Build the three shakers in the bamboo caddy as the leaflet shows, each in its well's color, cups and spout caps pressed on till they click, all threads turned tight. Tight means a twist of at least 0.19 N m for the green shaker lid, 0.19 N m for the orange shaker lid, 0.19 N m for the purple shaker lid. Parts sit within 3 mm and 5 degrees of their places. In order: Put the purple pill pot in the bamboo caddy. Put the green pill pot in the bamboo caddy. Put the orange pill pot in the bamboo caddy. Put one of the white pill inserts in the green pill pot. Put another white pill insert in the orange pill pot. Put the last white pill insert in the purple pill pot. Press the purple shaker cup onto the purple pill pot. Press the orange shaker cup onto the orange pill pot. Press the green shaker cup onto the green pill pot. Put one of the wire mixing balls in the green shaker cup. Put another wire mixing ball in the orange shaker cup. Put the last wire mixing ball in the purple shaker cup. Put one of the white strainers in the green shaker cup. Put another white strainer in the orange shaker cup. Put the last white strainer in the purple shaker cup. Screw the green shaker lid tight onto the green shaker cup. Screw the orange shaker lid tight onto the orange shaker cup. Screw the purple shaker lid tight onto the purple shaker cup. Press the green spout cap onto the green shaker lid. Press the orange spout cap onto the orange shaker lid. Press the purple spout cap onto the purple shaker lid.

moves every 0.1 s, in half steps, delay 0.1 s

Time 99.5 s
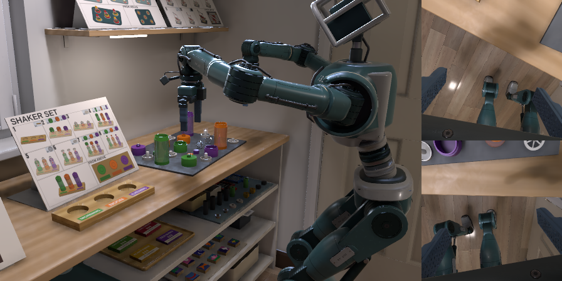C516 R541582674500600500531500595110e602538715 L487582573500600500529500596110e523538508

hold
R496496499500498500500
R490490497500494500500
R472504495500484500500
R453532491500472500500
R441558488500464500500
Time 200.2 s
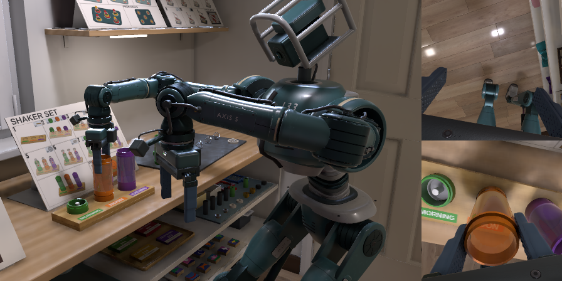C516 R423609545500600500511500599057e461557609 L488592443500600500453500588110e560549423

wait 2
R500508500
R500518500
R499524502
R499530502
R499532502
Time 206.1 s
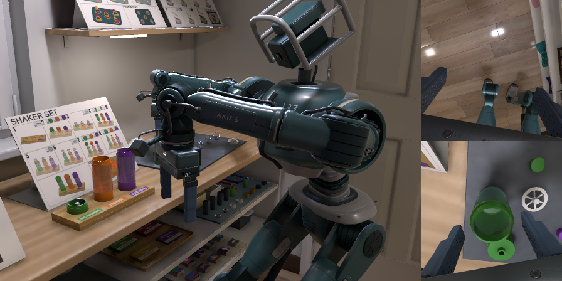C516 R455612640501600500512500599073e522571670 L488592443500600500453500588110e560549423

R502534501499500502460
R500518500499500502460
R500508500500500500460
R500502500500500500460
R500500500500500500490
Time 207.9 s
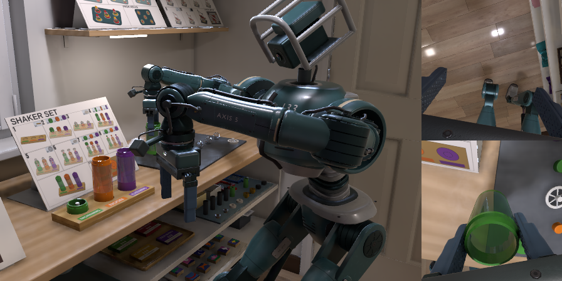C516 R449601624501600500512500599057e507568665 L488592443500600500453500588110e560549423

R464446411e418474451
R464446411e424466446
R464448411
R464448411
R463450409
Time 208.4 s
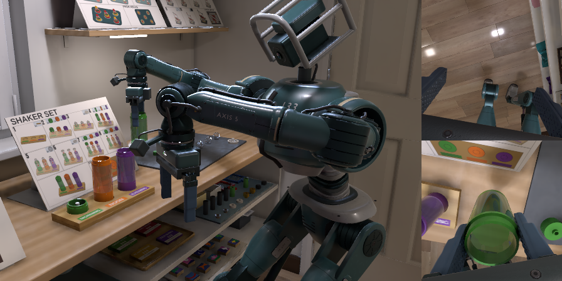C516 R439585598501600500512500599057e482559648 L488592443500600500453500588110e560549423

R463456407
R462464404e451452422
R460472404e462442421
R459480402e465450416
R459488400
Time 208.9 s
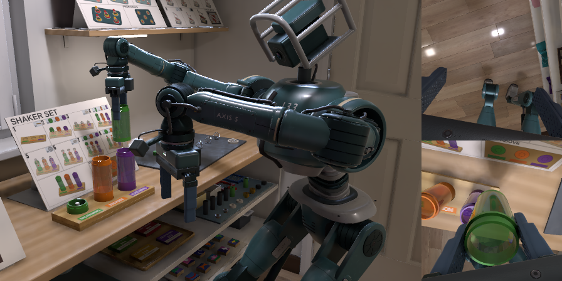C516 R429575573501600500512500599057e469547626 L488592443500600500453500588110e560549423

R457494399499500502500
R457496399
R457498399
R459502400
R460518404
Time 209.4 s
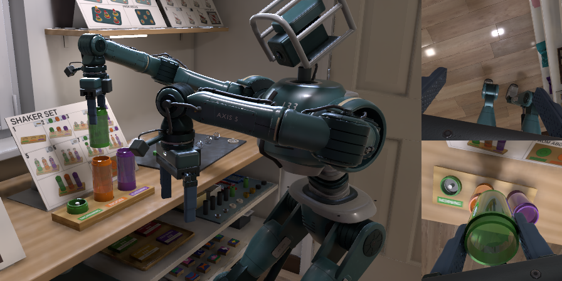C516 R418573546501600500512500599057e463543597 L488592443500600500453500588110e560549423

R460538410
R468566427
R476588446e499538444
R483602464e496546476
R489602478e492544492
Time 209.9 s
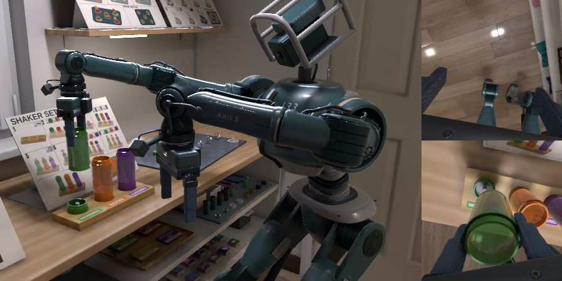C516 R411588526501600500512500599057e463550577 L488592443500600500453500588110e560549423

R494584490
R499556498
R499526502
R499508502
hold
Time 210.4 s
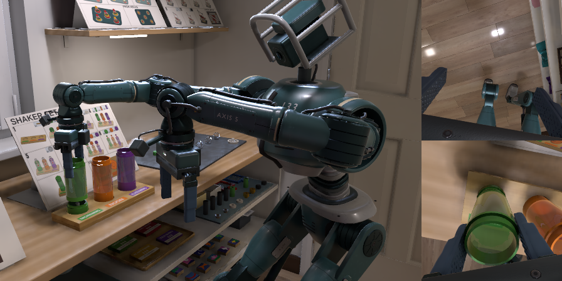C516 R409604524501600500512500599057e461556577 L488592443500600500453500588110e560549423

hold
R500504500
R498510499
R498514499
R501514498
R500512500
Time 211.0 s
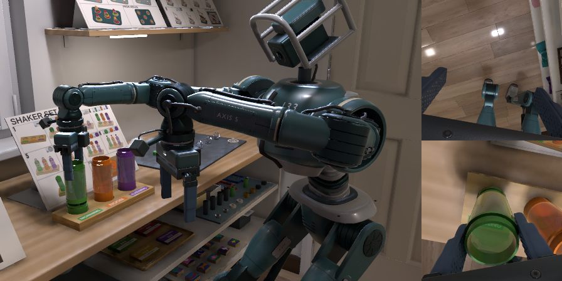C516 R409606524501600500512500599057e461557577 L488592443500600500453500588110e560549423

R500510500
R500510500
R502508501
hold
R500500500
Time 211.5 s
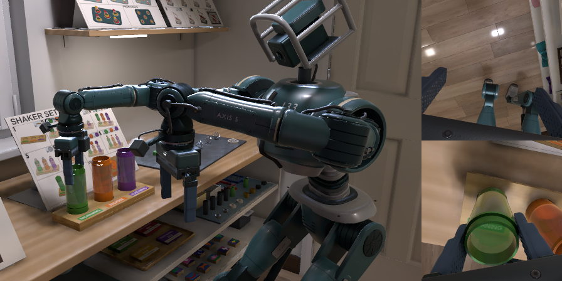C516 R409609524501600500512500599057e461558578 L488592443500600500453500588110e560549423

hold
hold
R500508500
R500518500
R500526500
R500532500
